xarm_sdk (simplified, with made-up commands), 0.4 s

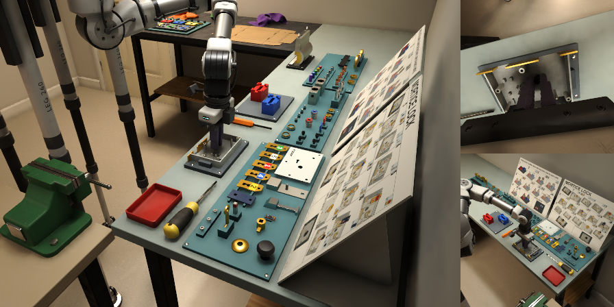R 589 -20 24, -6 0 -100, 3 100 0, 12. Camera 967 -725 529, -36 75 -56, 91 42 -2
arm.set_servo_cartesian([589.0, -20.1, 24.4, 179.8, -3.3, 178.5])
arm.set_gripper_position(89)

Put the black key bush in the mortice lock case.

arm.set_servo_cartesian([588.3, -20.1, 18.8, 179.7, -0.2, 178.5])
arm.set_gripper_position(0)
